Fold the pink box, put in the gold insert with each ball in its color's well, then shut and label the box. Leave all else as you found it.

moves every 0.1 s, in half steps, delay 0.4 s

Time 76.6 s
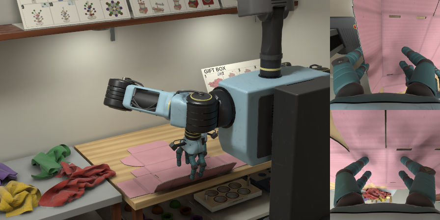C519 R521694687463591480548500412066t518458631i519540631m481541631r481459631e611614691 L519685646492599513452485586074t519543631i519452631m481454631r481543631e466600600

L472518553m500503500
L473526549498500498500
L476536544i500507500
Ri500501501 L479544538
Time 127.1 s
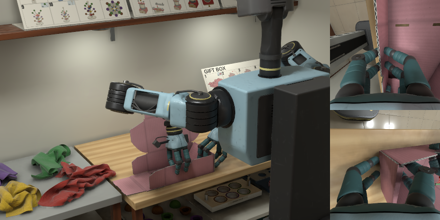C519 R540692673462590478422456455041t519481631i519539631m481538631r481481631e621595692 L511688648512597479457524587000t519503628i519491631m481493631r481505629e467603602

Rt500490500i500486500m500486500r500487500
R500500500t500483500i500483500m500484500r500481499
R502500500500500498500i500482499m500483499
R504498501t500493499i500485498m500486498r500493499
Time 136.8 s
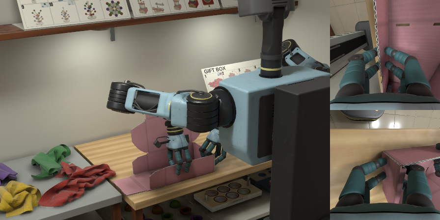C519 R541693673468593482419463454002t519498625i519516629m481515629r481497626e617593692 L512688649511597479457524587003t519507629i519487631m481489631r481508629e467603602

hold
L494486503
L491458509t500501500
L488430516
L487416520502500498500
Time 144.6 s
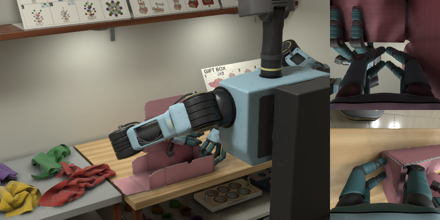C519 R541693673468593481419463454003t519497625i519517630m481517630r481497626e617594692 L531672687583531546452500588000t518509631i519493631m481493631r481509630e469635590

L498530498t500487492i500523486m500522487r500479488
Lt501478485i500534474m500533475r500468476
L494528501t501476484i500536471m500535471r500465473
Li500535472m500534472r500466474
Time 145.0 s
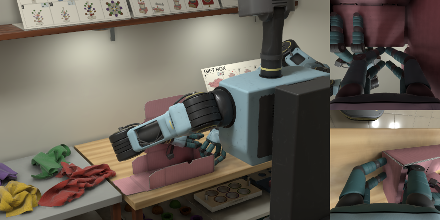C519 R541693673468593482419463454004t519497626i519517630m481517630r481497626e617594692 L531674686583531547451500587000t518507631i519493632m481493631r481509631e469636589

L492530503i500536472r500466474
Lt501477486
hold
hold
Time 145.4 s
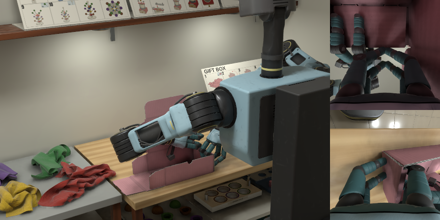C519 R541693673468593482419463454004t519497626i519517630m481517630r481497625e616594692 L531674686583530547451500587000t518505629i519496629m481497629r481506629e470637589

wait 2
L492518503
L492504503
L490492503
L491482505
L492482503
L496486501
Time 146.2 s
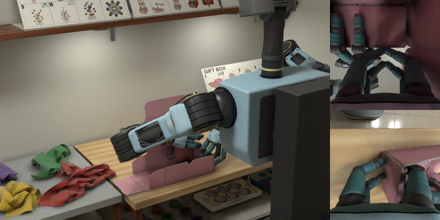C519 R541693673468593482419463454004t519497626i519517630m481517630r481497625e616594692 L531675686583530547451500587000t518505629i519496629m481497629r481506629e470637589

hold
hold
hold
hold
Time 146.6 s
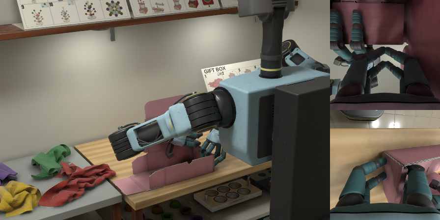C519 R541693673468593482419463454004t519497626i519517630m481517630r481498625e617594692 L531673687583531547451500587000t518505629i519496630m481497629r481506629e469635589

R498500500500500500500
Li500535471
Lt500478485m500533472r500467474
Lt500479485i500534471m500532472r500468474
Lt500480486i500533472
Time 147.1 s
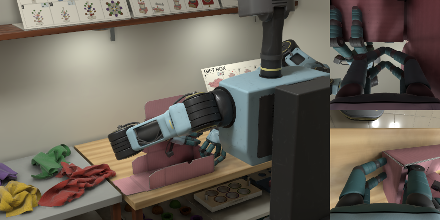C519 R541693673468593482419463454004t519497626i519517630m481517630r481498625e617594692 L530672687583531547451500587000t518505629i519496630m481497629r481506629e469635589

R501508496i500485494r500509496 L504496497t500484489i500528478m500526479r500474480
R501520494502498498500 L507490495t501490493i500520486m500518486r500482487
R501528492 L511486494t501496497i500510493m500510493r500491494
R501528492 L509488495500502500500t500502500i500500499m500500499r500501499
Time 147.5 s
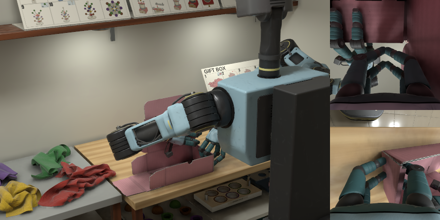C519 R540693673468593482419463455004t519496627i519517630m481517630r481497626e617593692 L530672687583531547451500587000t518505629i519496630m481497629r481506629e468635589

Lt500503502i500497501m500497501r500504501
Lt500503501
Lt500501500i500501500m500500499r500500501
Lt500488494i500517490m500517490r500483491
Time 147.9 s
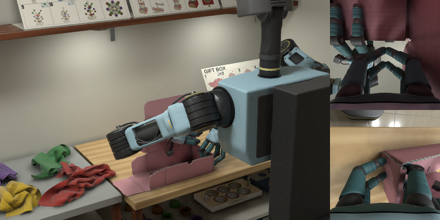C519 R540693673468593482419463454004t519497626i519517630m481517630r481498626e616593692 L531670686583531547451500587000t519507628i519496629m481496628r481507628e468634588

Lt500478488i500530478m500530479r500470480
Lt500478487i500529476m500529477r500470477
Lt500486492i500522485m500521486r500478486
Lt500492496i500513492m500512493r500486492
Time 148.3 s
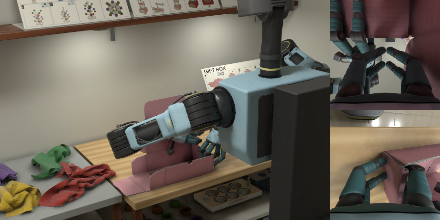C519 R540694673467593483419463454004t519497626i519517630m481518630r481499624e616593692 L532670686583531546451500587000t518510629i519494629m481494629r481510629e468634589

Lt500499500i500504498m500503499r500496498
Lt500504501i500496501m500495502r500504501
Lt500504501i500496501
hold
Lt500492497i500511495m500510495r500489495
Lt500481491i500526484m500525484r500474485
Lt500477486i500532475m500532475r500468476
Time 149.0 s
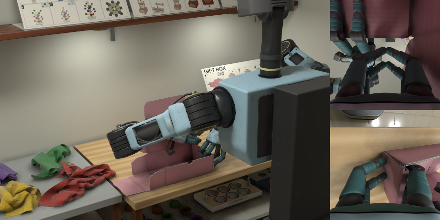C519 R540694673467593483419463454004t519497626i519517630m481518630r481499624e616593692 L532670686583531546451500587000t518509629i519495628m481495628r481509628e468634589

Lt500483489i500525481m500525481r500475482
Lt500489494i500517489m500517489r500483490
Lt500496498i500508495m500508495r500492496
Lt500502502i500498501m500499501r500502501
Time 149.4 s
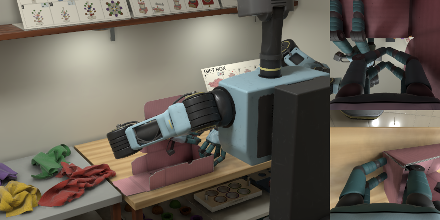C519 R540694673467593483419463454004t519497626i519517630m481518630r481499624e616593692 L532670686583531546451500587000t518507628i519497627m481496627r481507627e468634589

Lt500504502i500495502m500496502r500505502
hold
Lt500499499i500502499m500501499r500499499
Lt500486493i500519489m500518489r500482490
Lt500477487i500532477m500531477r500469478
Lt500479487i500529477m500529477r500471478
Lt500486492i500521485m500520486r500479487
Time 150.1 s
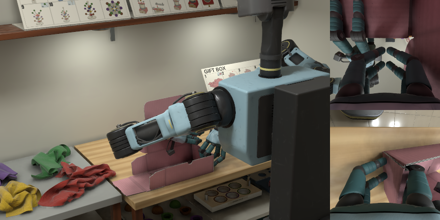C519 R540694673467593483419463454004t519497626i519517630m481518630r481499624e616593692 L532670686583531546451500587002t518511629i519493629m481493629r481510629e468634589

Lt500492496i500513492m500512493r500488493
Lt500499500i500504498m500503499r500497499
Lt500504502i500496502m500495502r500505502
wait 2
Lt500495498i500508496m500507497r500493497
Lt500483492i500523486m500523486r500477487
Lt500476485i500532474m500533475r500466476
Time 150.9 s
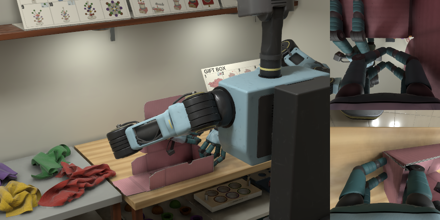C519 R540694673467593483419463454004t519497626i519517630m481518630r481499624e616593692 L532670686583531546451500587000t518508628i519496628m481495627r481508627e468634589

Lt500481488i500526479m500527480r500473481
Lt500488493i500518488m500519488r500481489
Lt500494497i500509494m500510494r500490495
Lt500501500i500500499m500501500r500499500
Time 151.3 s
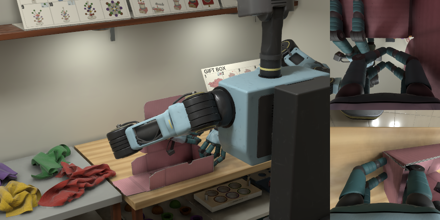C519 R540694673467593483419463454004t519497626i519517630m481518630r481499624e616593692 L532670686583531546451500587000t518508628i519497627m481496627r481507627e468634589

Lt500504502i500495502m500496502r500504502
Lr500504502
hold
Lt500489495i500515492m500515492r500485492
Lt500479488i500529480m500529480r500471480
Lt500477485i500531475m500531475r500468475
Lt500483489i500525481m500525481r500474482
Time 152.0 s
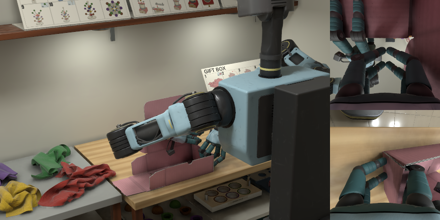C519 R540694673467593483419463454004t519497626i519517630m481518630r481499624e616593692 L532670686583531546451500587001t518511630i519493628m481493629r481510629e468634589

Lt500489494i500517489m500517489r500482489
Lt500496498i500508495m500508495r500491495
Lt500502501i500499501m500499500r500501500
Lt500504502i500495502m500495502r500505502
Li500495502
Lt500498499i500503498m500503498r500496498
Lt500486492i500520487m500520487r500479488
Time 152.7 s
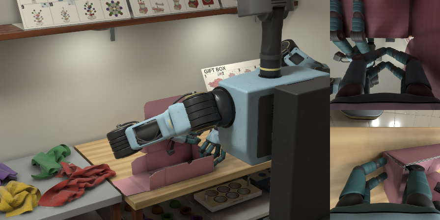C519 R540694673467593483419463454004t519497626i519517630m481518630r481499624e616593692 L532670686583531546451500587000t518508628i519497627m481496627r481507627e468634589

Lt500476485i500532475m500532475r500467476
Lt500481488i500526480m500527480r500473480
Lt500488493i500518488m500519488r500481488
Lt500494498i500509495m500510495r500490495
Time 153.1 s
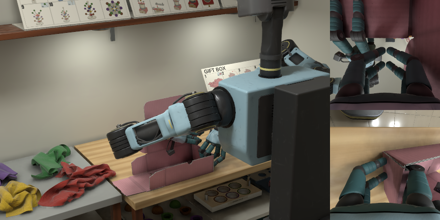C519 R540694673467593483419463454004t519497626i519517630m481518630r481499624e616593692 L532670686583531546451500587001t518511629i519494628m481493628r481510628e468634589

Lt500500501i500500501m500501500r500499500
Lt500504502i500494503m500495502r500505502
Lm500495502r500505502
hold
Lt500490496i500513493m500513493r500487493
Lt500479489i500528481m500528481r500471482
Lt500477486i500531475m500532475r500468476
Lt500484491i500523484m500523484r500477485
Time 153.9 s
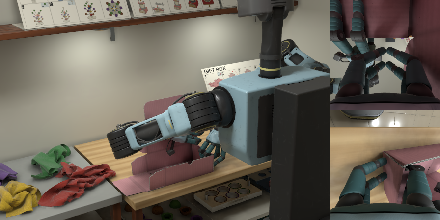C519 R540694673467593483419463454004t519497626i519517630m481518630r481499624e616593692 L532670686583531546451500587001t518511629i519494628m481493628r481510628e468634589

Lt500491495i500514491m500515491r500485491
Lt500497499i500505498m500506498r500494498
Lt500504502i500496502m500496502r500504502
Lt500504502i500495502m500495502r500505502
hold
Lt500496498i500505498m500505498r500495498
Lt500484492i500521488m500522488r500478488
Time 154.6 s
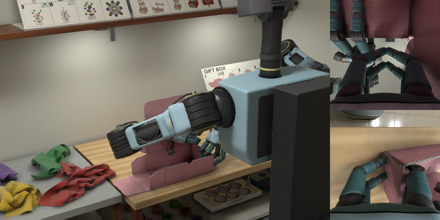C519 R540694673467593483419463454004t519497626i519517630m481518630r481499624e616593692 L532670686583531546451500587000t518508628i519497626m481496626r481507627e468634589

L495500497t501476485i500532476m500533475r500466476
L469490482497498509500t501480488i500528479m500528479r500471479
L436478465491498518500t500486493i500520487m500520487r500479487
L408470451487496524500t500493496i500511493m500512493r500488493
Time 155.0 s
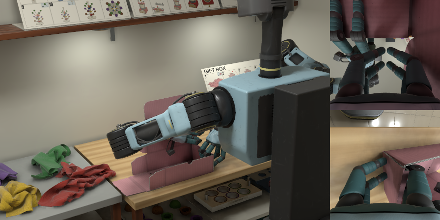C519 R540694673467593483419463454004t519497626i519517630m481518630r481499624e616593692 L532670686583531546451500587000t518511629i519494628m481493628r481510628e468634589

L395472445486498524500t500497499i500505497m500506497r500494497
L390486444487498522500t500504501i500497500m500497500r500502500
L388500444489500520500t500518503i500479504m500480504r500517503
L386512444490500516500t500528503i500467504m500468504r500529504
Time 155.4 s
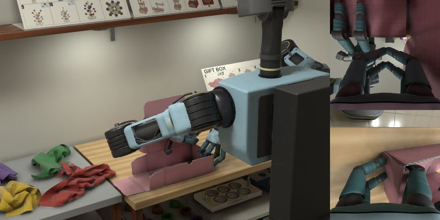C519 R540694673467593483419463454004t519497626i519518630m481518630r481499624e616593692 L528669684581535546451500587000t519507628i519498626m481497627r481507627e466631586

L387516446490502514500t500524502i500470503m500471503r500526503
L385520447490502514500t500513500i500483501m500483501r500516501
L385520447492502513500i500494500m500494499r500505499
L385522447492500513500t500501499i500499500
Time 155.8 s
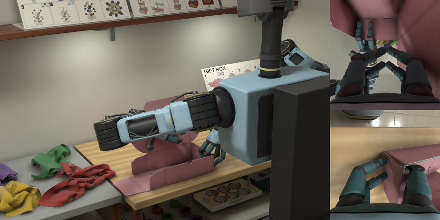C519 R540694673467593483419463454004t519497626i519518630m481518630r481499624e616594692 L511666675575548545449499586006t519514630i519492628m481491628r481511628e459622577

L385522447492500513500t500499499i500501500m500501500r500499500
L385522447490500514500t500497499m500502500r500499500
L385522449490500514500t500497500i500502500r500498500
L386524457490502516500
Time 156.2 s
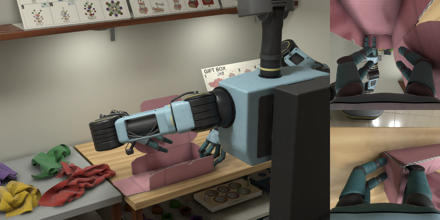C519 R540694673467593483419463454004t519497626i519518630m481518630r481499624e616594692 L493669666571556542449499586055t519536631i519465631m481464631r481536631e458619569

L386528469489502518500m500501500r500498500e499492522
L395538502486500524500i500501500m500501500
L409546538482500531500i500501500
L426552572479500536500i500502500m500502500
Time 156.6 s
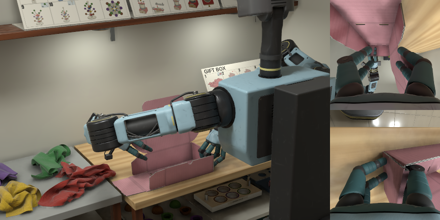C519 R540694673467593483419463454004t519497626i519518630m481518630r481499624e616594692 L474672658567563540449499586052t519533630i519465631m481466631r481534631e457617565

L443552590481500533500
L480540580489500520500i500501500
L518528562500498502500
L549518543510498486500
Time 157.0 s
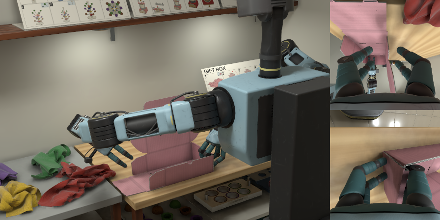C519 R540694673467593483419463454004t519497626i519517630m481518630r481499624e616594692 L457678656559573535450500586050t519532631i519467631m481466631r481532631e457617572

L561516529515498478500
L560514507514500476500
L551510486513500478500
L546508469513500480500
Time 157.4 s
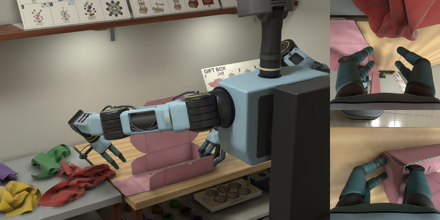C519 R540694673467593483419463454004t519497626i519518630m481518630r481499624e616593692 L450685668550582528450500587048t519532631i519468631m481468631r481532631e463620591

L545508463513500480500
L550508468514500476500
L554510480516500471500m500498500
L558510493518500469500m500497501
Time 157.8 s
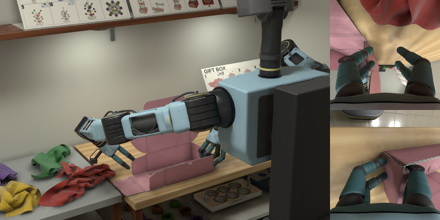C519 R540694673467593483419463454004t519497626i519518630m481518630r481499624e616593692 L460687672558574534450500586048t519532631i519468631m481468631r481532631e464624589

L559510505518500469500m500496501
L558506520514500476500m500495501
L551504529t500496500i500504500m500500501r500496500
L536502527t500494500i500510499m500510499r500490499
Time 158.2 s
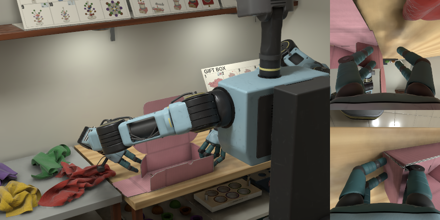C519 R540694673468593483419463454004t519497626i519517630m481518630r481500624e616594692 L467688667566564539450499586048t519532631i519468631m481471631r481532631e462627580

L523502517t500487497i500521495m500523494r500479495
L511502506t500494499i500511498m500513497r500489498
L505502503t500496499m500509498
L502502502498500502500t500497501i500501501m500506500r500499501
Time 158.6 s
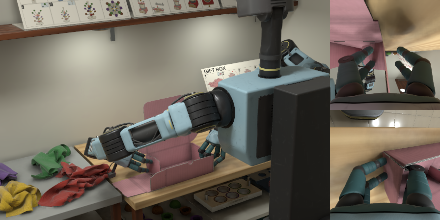C519 R540694673468593483419463454004t519497626i519517630m481518630r481500624e616594692 L478689669576548544450500586047t519532631i519468631m481468631r481532631e464632580

L502502502t500496500i500502500r500498500
Lt500495500i500505500m500508499r500496500
L504502499t500495499i500507499m500509498r500493499
L504502499498500502500t500494499i500508498m500510497r500492498
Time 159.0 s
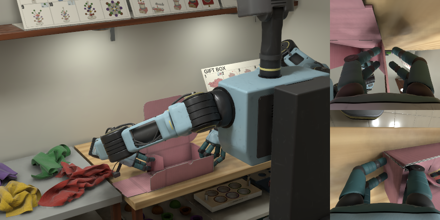C519 R540694673467593482419463454004t519497626i519517630m481518630r481500624e616594692 L481689671576547544450500586023t519522629i519483629m481481629r481517628e465633581

Lt500494499i500509497m500510497r500492498
L502502502t500494499i500510497m500510497r500492498
L502502502t500494498i500511496m500511496r500491497
L502502502500500502500t500495498i500511496m500512495r500490496
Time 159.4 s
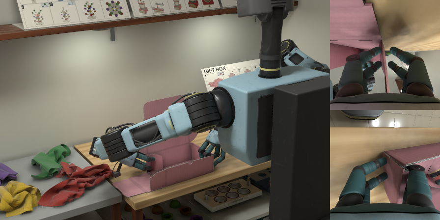C519 R540694673467593482419463454004t519497626i519517630m481518630r481500624e616594692 L481690671576548544450500587015t519517629i519486629m481487629r481514629e465632581

Li500511495m500512494r500489495
Lt500497499i500512494m500513494r500487494
Lt500496499i500513494m500514494r500486494
Lt500496498i500514493m500515492r500485492
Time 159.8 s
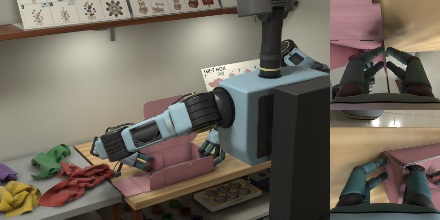C519 R540694673467593483419463454004t519497626i519518630m481518630r481500624e616594692 L482690671575549544450500587002t519509628i519490628m481492628r481510628e464632581

Lt500495498i500515493m500516492r500483492
Lt500495497i500516492m500517491r500482491
Lt500494497i500517491m500518490r500481490
Lt500493497i500518490m500519489r500480489
Li500519489m500520488r500479488
L502502500502500502500t500492496i500520489m500521488r500478488
L502504498507500505500i500521488m500522487r500477487
L504506497511500508500t500491495i500522487m500523486r500476486
L505508495516500510500t500490495i500523486m500523485r500475485
L505510495518500511500t500490494i500524485m500524484r500474484
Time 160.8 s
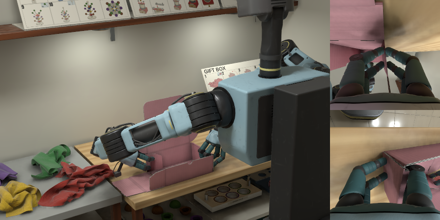C519 R540694673467593483419463454004t519497626i519518630m481518630r481500624e616594692 L482690671575550544450500586000t519507627i519492628m481493628r481510628e464632581

L505512493518500511500t500489494i500525484m500525484r500473483
L505514495516500510500t500488493i500526483m500525483r500472482
Li500526482m500526482r500471481
Lt500487493i500527481m500527481r500470480
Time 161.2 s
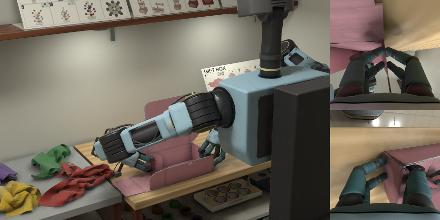C519 R540694673467593483419463454004t519497626i519518630m481518630r481500624e616594692 L482690670573549547450493586000t519506627i519492628m481494628r481510628e464632579

Li500528481m500527481r500468479
Lt500486492i500529480m500528480r500467477
hold
Rt500503499i500480492m500480492r500508498
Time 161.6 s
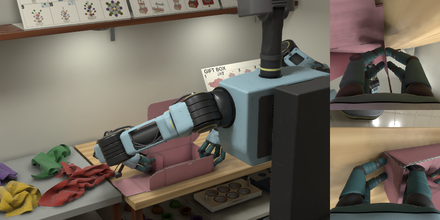C519 R540694673467593483419463454004t519497626i519518630m481518630r481500624e616594692 L483690670571549551450484585000t518506627i519492628m481494628r481510628e463633575

Rt500510494i500469483m500468483r500518489
Rt500513492i500464478m500463478r500523485
Rt500513492
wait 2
Rt500512493 L500512498496502499500t500492496i500517491m500516491r500480490
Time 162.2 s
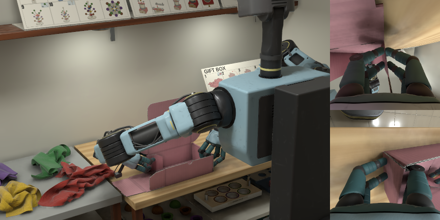C519 R540694673467593483419463454003t518498625i519517630m481518630r481500624e616594692 L483690670571548551450484585000t518506627i519493628m481494627r481510628e463633575

L498512498493502497500t500499499i500502499m500502499r500498499
L496512499491502493500t500502500i500498500m500498500r500502500
L493512497489502494500t500503500i500496500m500496500r500504500
L493508497489502492500t500510501i500489501m500488501r500509500
L495502497489500492500t500523503i500479502m500476502r500521501
L495500497488500490500i500481503m500473502r500517502
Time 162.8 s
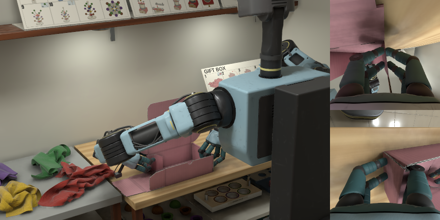C519 R540694673467593483419463454002t518499625i519517630m481518630r481500623e616594692 L483690670572548550450485585000t518507627i519492628m481494628r481511629e463633575

L491498495489500492500t500512502m500476501r500511502
L478498487m500490500
L462498477495500497500t500501501m500501500
L445498474m500506501
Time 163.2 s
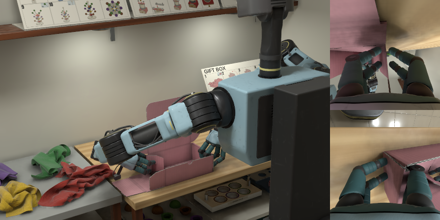C519 R540694673467593483419463454002t518499625i519517630m481518630r481500623e616594692 L482692669574548547450493586021t518519629i519481629m481481629r481521629e464633578

L433498474498500500500i500499500
L428486464494500511500
L428472452485500522500e473452472
L426458440481500533500m500501500
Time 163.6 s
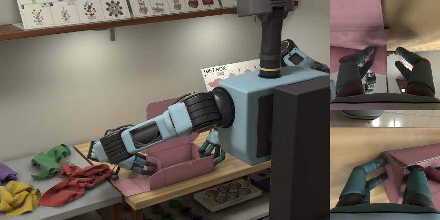C519 R540694673467593483419463454002t518499625i519517630m481518630r481500623e616594692 L479691667576548544450499587046t518531631i519469631m481462630r481532631e464633579

L436454439477500538500t500494500i500506500m500506500r500494500
L490458449476500542500t500497499i500504499m500504499r500496499
L555464465475500546500t500488497i500518495m500519495r500481495
L608466478475500550500t500495500i500505500m500505500r500495500
